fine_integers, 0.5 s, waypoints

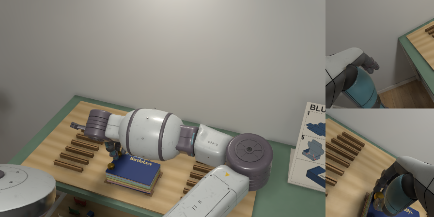R 673 -62 87, 0 1 -100, 97 -22 -1, 14, tips 20 41 153, 34 74 154, 9 76 154. L 631 493 243, 0 0 -100, -100 0 0, 119, tips 21 13 152, 30 -130 154, 6 -130 154. Base. Camera -190 -407 985, 78 16 -61, 21 -98 1
67273,-6240,8703,-24461,-19498,-88,1352,2029,4110,15312,3394,7371,15431,929,7633,15374,63137,49336,24265,-22212,22214,23,11900,2136,1350,15194,2994,-12958,15360,576,-13010,15448,0,0,0

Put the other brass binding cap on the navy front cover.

67390,-6184,8779,-31111,-4458,76,0,2452,6480,14521,3060,6081,14947,873,6529,14912,63157,49300,24259,-22206,22223,6,11900,2136,1350,15194,2994,-12958,15361,576,-13009,15448,2,-7,-2
